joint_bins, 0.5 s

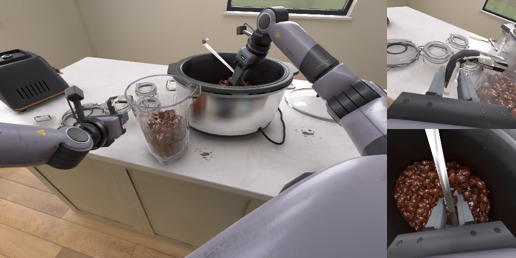R joints 68 55 -40 70 -113 94 -4, 562 -475 153, 35 6 -93, 15 -99 -1, 27. L joints 114 1 -137 93 9 -37 -42, 588 -50 130, 79 -48 -38, -48 -87 8, 29. Torso joints 423. Camera 131 -42 440, 65 -37 -67, -50 -87 0

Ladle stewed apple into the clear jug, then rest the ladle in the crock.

129 130 129 131 129 130 129 72 128 128 128 128 128 128 128 0 128
